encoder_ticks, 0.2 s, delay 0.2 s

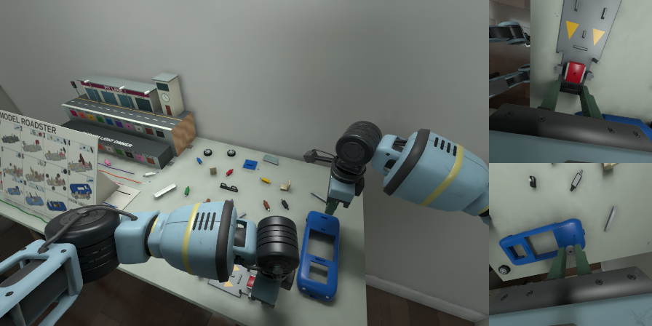R joints 91 41 -75 95 75 -92 -17, 519 -225 106, 1 0 -100, 93 -37 0, 18. L joints 85 6 -92 100 -117 91 -17, 349 -52 23, 1 0 -100, 93 -37 0, 37. Torso joints 453. Base. Head 0 42. Camera 168 1 575, 74 0 -67, 0 -100 0
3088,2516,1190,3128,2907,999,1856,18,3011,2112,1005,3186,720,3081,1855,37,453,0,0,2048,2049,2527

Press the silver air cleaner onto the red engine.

3090,2517,1191,3131,2907,997,1858,0,3013,2109,1003,3186,721,3085,1858,52,452,0,0,2048,2049,2527
